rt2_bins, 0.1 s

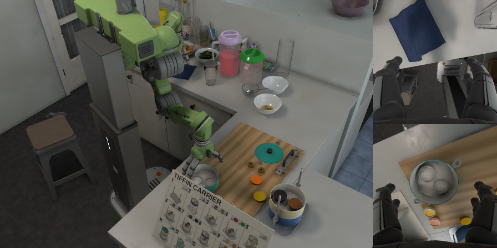R 46 -466 107, 0 0 -100, 100 -7 0, 126, tips 19 -85 140, 18 84 140, -18 85 140, -18 -85 140. L 459 264 151, 0 0 -100, 0 -100 0, 126, tips 18 74 147, 18 -74 147, -18 -74 147, -18 74 147. Base. Camera -593 -1260 1253, 44 61 -66, 79 -61 -5

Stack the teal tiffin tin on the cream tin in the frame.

0 127 127 123 128 128 128 0 128 128 128 128 128 128 128 128 128 128 128 128 128 128 128 128 128 128 0 128 128 128 128 128 128 128 128 128 128 128 128 128 128 128
